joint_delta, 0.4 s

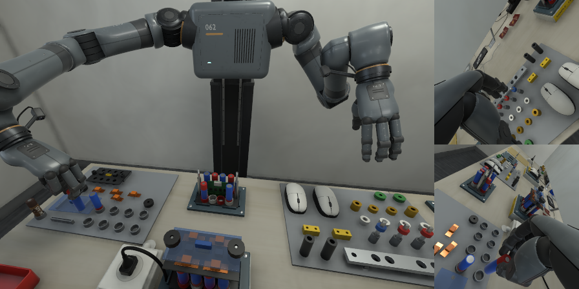R joints 49 69 -52 75 118 -70 -74, 593 -347 870, 1 0 -100, 17 99 0, 10, tips 17 35 124, 25 62 124, 6 61 125, -13 41 58. L joints -3 38 2 139 25 -102 10, 437 346 947, -13 27 -96, -98 11 16, 96, tips 17 13 122, 29 -106 123, 6 -107 125, -18 -107 121. Torso joints 640. Base. Camera 885 37 1190, -85 -10 -52, -11 99 -2

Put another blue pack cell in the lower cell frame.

R617470520451529259373490t501512496i500494498m500494497r500501498 L499500501500500500500500 B500500500
